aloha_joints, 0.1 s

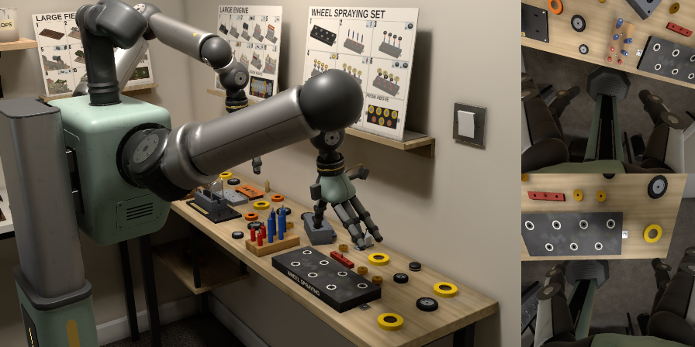R joints 134 57 -127 129 -75 12 -113, 444 -292 175, 11 -1 -99, 0 -100 1, 126, tips 0 -76 145, 23 103 129, 0 74 147, -23 103 129. L joints 135 23 -111 120 -68 32 -79, 432 77 256, 5 1 -100, 11 -99 -1, 89, tips 0 57 146, 23 -103 129, 0 -50 147, -23 -103 129. Torso joints 684. Base. Camera -371 -1229 718, 52 80 -31, 83 -56 -5
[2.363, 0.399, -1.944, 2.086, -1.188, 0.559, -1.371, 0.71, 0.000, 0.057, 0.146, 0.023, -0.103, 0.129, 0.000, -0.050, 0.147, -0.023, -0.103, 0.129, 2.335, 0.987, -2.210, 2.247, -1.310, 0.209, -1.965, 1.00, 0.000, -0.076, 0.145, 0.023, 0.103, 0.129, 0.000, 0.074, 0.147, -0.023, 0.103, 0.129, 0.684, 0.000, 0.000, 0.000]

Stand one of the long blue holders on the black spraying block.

[2.339, 0.365, -1.969, 2.068, -1.161, 0.514, -1.334, 0.59, 0.000, 0.050, 0.145, 0.023, -0.102, 0.129, 0.000, -0.039, 0.147, -0.023, -0.102, 0.129, 2.339, 0.988, -2.208, 2.247, -1.313, 0.214, -1.965, 1.00, 0.000, -0.075, 0.145, 0.023, 0.102, 0.130, 0.000, 0.074, 0.147, -0.023, 0.102, 0.130, 0.682, 0.000, 0.000, 0.000]
